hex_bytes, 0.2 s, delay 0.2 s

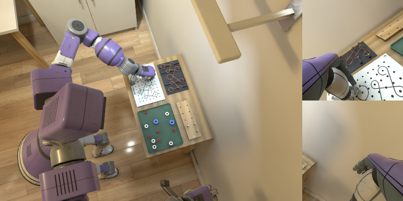R 157 896 -39, 0 100 0, 96 0 27, 96, tips 15 -12 123, 21 106 124, 4 106 125, -13 107 122. L -12 1239 559, 0 100 0, -96 0 -28, 0, tips 15 -39 124, 16 -56 125, 6 -45 63, -10 -43 56. Base. Camera 1298, 0 94 33, 100 0 0

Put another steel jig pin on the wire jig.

8008008008008008000008008008008008008008008008008008008007FD80180F800800800FEA800800800800800800800800800800800800800800800
